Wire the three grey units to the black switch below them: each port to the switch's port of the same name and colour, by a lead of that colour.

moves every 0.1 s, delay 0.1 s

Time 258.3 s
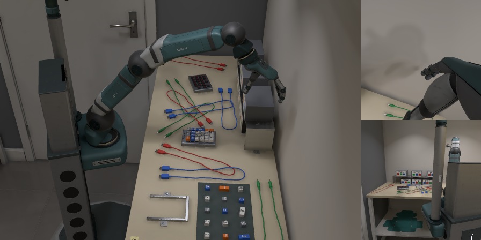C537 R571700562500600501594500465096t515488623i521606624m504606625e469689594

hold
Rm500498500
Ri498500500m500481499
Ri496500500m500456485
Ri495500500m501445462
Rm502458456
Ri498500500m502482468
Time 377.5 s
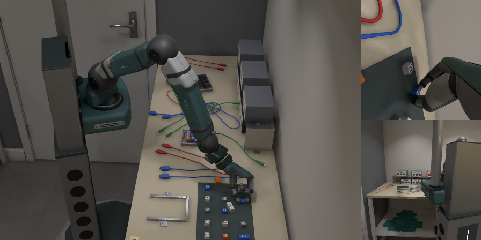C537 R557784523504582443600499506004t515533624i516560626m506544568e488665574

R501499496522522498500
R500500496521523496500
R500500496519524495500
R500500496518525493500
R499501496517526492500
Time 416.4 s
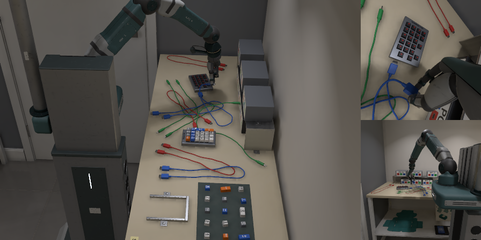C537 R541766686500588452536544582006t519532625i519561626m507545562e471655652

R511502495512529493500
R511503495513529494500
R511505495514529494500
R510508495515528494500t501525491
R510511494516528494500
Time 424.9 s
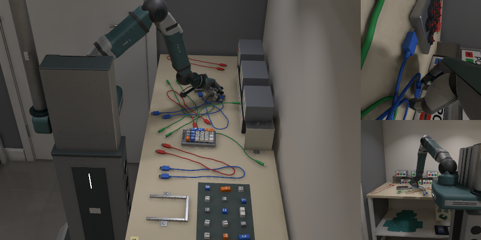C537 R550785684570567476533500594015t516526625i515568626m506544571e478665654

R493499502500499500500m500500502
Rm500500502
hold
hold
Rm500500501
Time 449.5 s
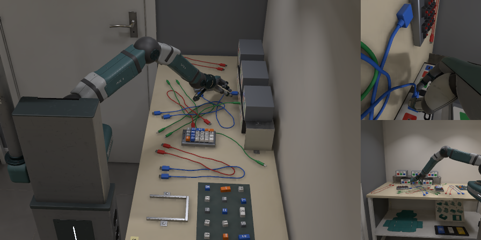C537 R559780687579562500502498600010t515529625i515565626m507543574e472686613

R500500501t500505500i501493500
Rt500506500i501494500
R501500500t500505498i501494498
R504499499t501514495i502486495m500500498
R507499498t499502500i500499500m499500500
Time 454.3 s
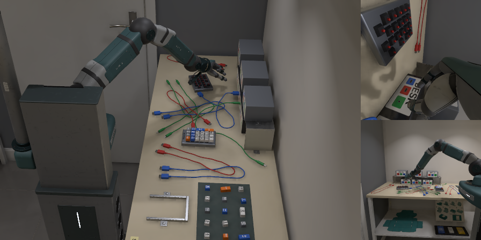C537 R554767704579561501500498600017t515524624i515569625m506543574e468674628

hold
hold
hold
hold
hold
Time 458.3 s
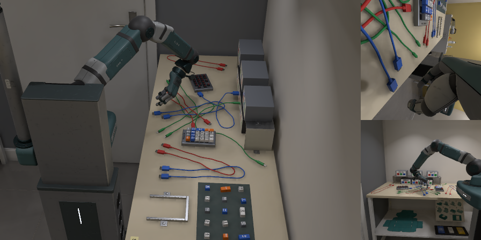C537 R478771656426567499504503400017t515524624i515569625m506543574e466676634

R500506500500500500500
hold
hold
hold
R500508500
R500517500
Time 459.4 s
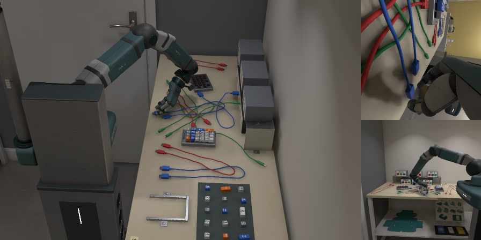C537 R477784655426567498503501400017t515524624i515569625m506543574e469685637

hold
hold
Rt500501500
Rt501506499i501495499m500500499
R500501500t500501500i500500501m500500501
R500502500t500499500i500501500m500500501
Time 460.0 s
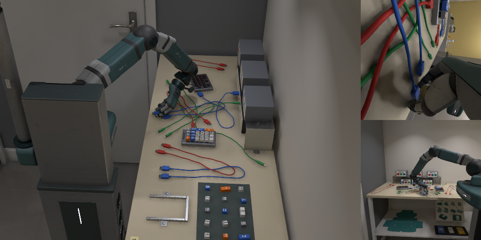C537 R478785655426567498503501400014t515527624i516567625m506543574e469686638

Rm500500501
Rt500497500
Rt500498501
Ri500503501
Rt501504500i500499501
Rt501506500i500498501
Rt501506500i500497501
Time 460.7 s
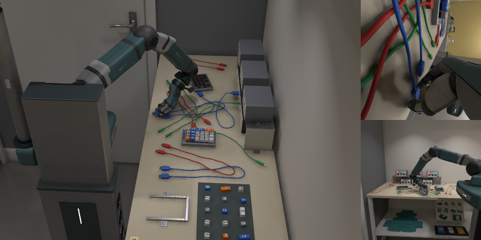C537 R478785655426567498503501400015t515526625i515567625m506543575e469686638

Rt500505500i500495500
Rt501505500i501494500
Rt501505500i501492500
Rt500505500
Rt501505499i501492498
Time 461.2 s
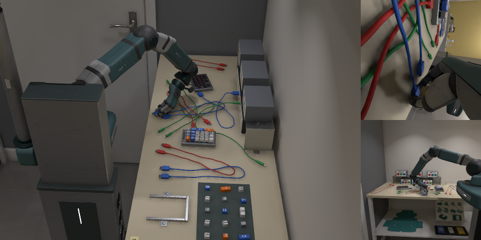C537 R478785655425567498503500400007t515532625i515564627m506543575e469686638

Rt502513495i503484494m500500497
Rt502521492i504476490
R501501500t503523491i505475490m500500497
R502496501t503523491i505475490m500500497
R504490502m500500497
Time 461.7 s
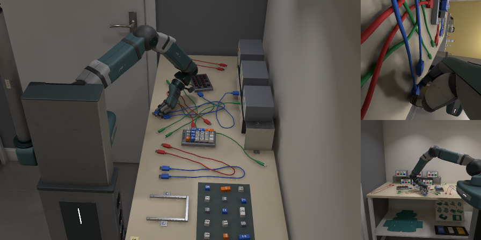C537 R477784655425566498503500400004t514534624i523562626m506544571e469685637

R507486503m500500497
R508482503500501500500i490481491m500500497
R506479502t508515495i488486494m500500497
R504483501t508508498i489489496m500500497
R503491501t509507499i497488496m500500497
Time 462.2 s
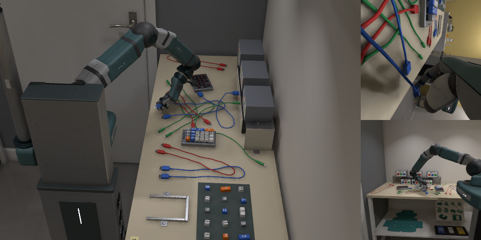C537 R480776656426567499502500400003t509535623i518563626m506544566e468681636

R501496500t505509498i500486495m500500497
R500499499500500500500t501510497m500501498
Rt498512497i501487496m500501498
hold
hold
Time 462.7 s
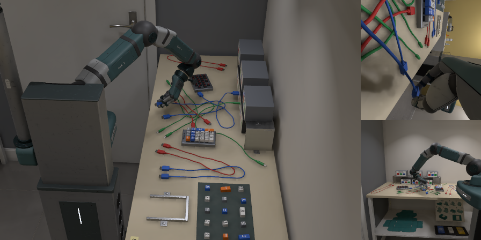C537 R481775656426567499502501400006t509532624i516561626m506545563e468681635

hold
hold
R500501500
hold
hold
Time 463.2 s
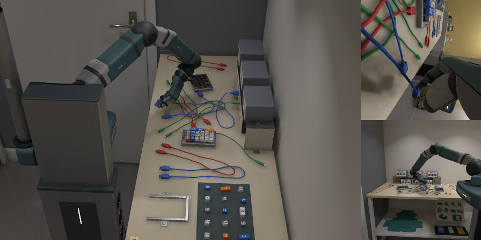C537 R481775656426567499502500400006t508532624i516561626m506545562e469681635

hold
R506493503504499500500
R513486508509497501500
R521477513514495502500
R526472516517492502500
R529470517522489502500
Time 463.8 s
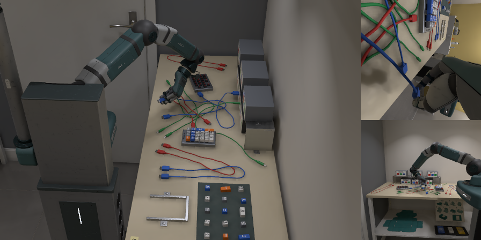C537 R485770659425566503506511401006t508532624i516561626m506545562e469679634

R528474516525485502500
R524478515526482500500
R520484514525481499500
R517487512525479498500t502513496i502486496
R516489511523478497500t503512497i502487496
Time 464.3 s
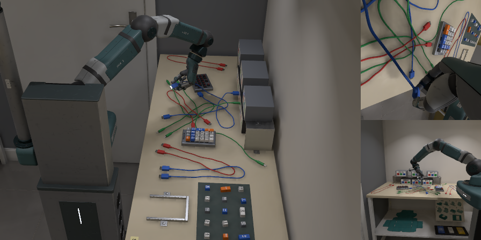C537 R498757668422561509530551419006t508532624i516561626m506545562e469672629

R515489511522476496500t503513496i502486495
R514490511521475495500t503511497i501488496
R512491511520475494500t503512496i501487495
R512492511518474493500t502515495i502485494
R511492512517474491500t502518494i503482493
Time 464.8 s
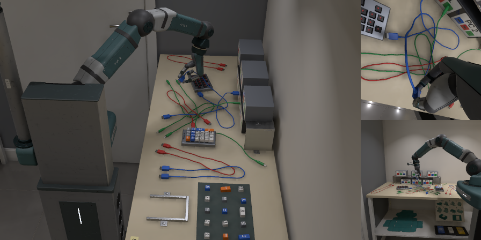C537 R506752673424565500560571463006t507532624i516561626m506545562e466664625

R510494512516473490500t503515496i503485495
R509494512514473490500t504517495i502483494
R508495512513473489500t505519494i502481493
R508496513512473488500t505521493i502479492
R507496513511472487500t505523492i503476490
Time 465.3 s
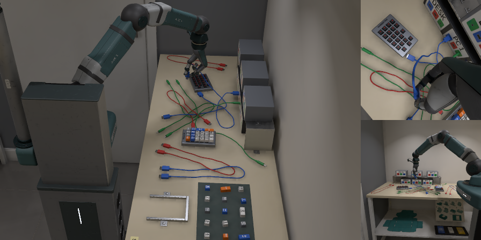C537 R512749679439578486577562516004t504533623i516560625m506545562e461658622

R506497512510472486500
R505499512509473485500t507522493i502479491
R504499512508473484500t518520494i498481491
R504500512507473483500
R505500513506473482500
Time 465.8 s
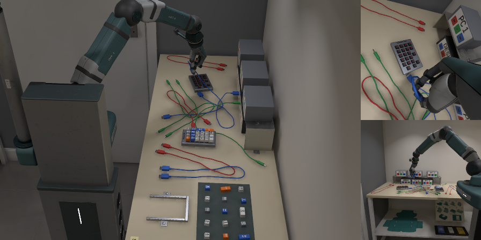C537 R516749685471593477570537561000t496540620i520555625m506545562e456653620

R505502513505474481500t519523494
R506503513504475480500
R506504513503476479500t510526492
R508505514502476478500
R509506516502477477500t508527491
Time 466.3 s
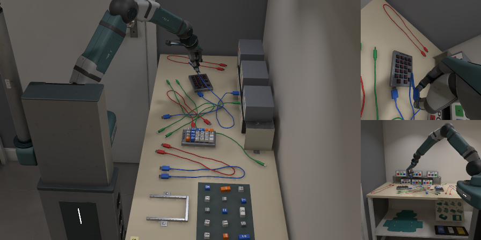C537 R521750692515597481542511590005t505532624i516558625m506545562e453650619

R511508517501478476500
R512510518501480475500t508526491
R513511518500482475500
R513511517500484476500
R511510514499487480500
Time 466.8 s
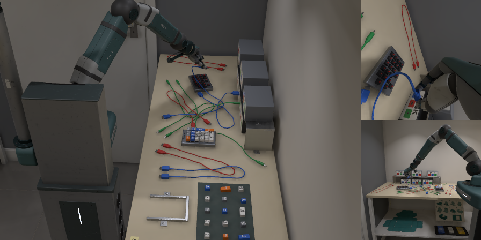C537 R529754701558581496507500600003t500533623i516558625m506545562e454653623

R508508510499491485500t510522494i504480492
R504503506500495491500t510520495i503482493
Rt511512498i498491497
R500500500t516508500
Rt518509500i498490496
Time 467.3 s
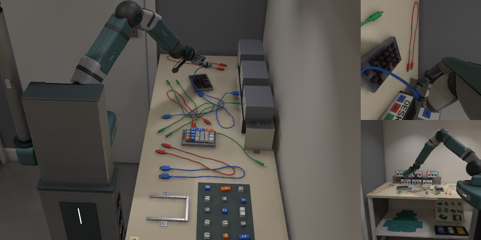C537 R533756706575566505493501600000t498538621i520556626m506545562e456657626

Rt514512498
Rt506514496
hold
hold
hold
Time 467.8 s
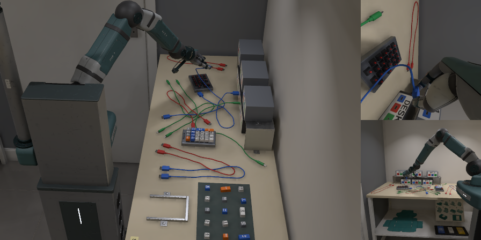C537 R533756706575566505493500600005t508533624i516561626m506545562e456657627

R501501501
R506506506t504513497
R512513511t504512497i501488496
R517518516t505511498
R519521518500500500500t505511498i501489497m500500501
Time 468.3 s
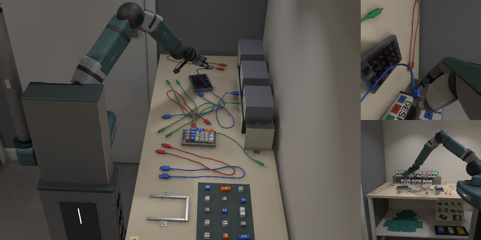C537 R536760709575566504494501600005t507532624i516560626m506545562e460663630

R518520516i501490497
R515516514500500500500t504512497i502489497
R508509508t504510498i501490497
R503503503m500500501
Rm500500502
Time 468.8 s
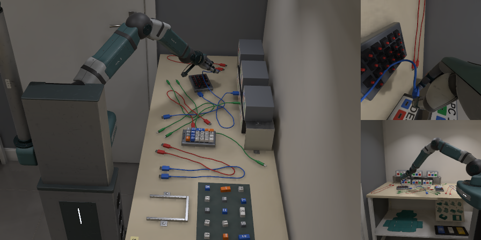C537 R544767715575566504494501600006t509532625i516561626m506545563e464672634

hold
B501500500
B510500500
B525500500
R500501502500500500500 B539500499
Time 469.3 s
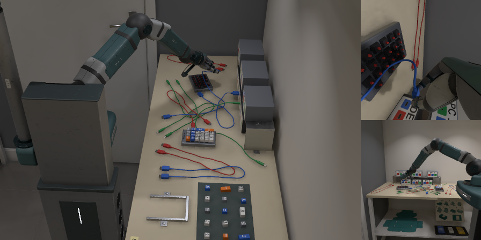C537 R544767716575566504494501600006t509531625i516561626m507545565e464673635

B546500498
B543500498
B531500499
hold
hold
